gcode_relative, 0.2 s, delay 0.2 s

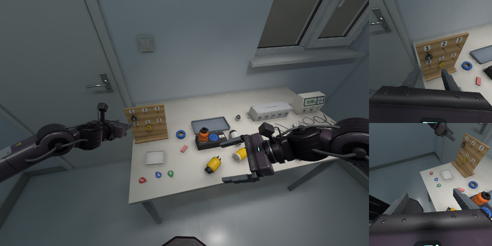R 362 -123 307, 11 78 -61, 99 -10 5, 110. L 571 290 256, 83 -6 -56, -14 -98 -11, 54. Camera 136 2 700, 71 2 -71, 2 -100 0

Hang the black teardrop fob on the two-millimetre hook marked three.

T1 G91 G1 X0.2 Y-0.3 Z-0.1
T2 G91 G1 X21.2 Y-3.4 Z-15.1 A-2.3 B1.1 C7.4 S54.4
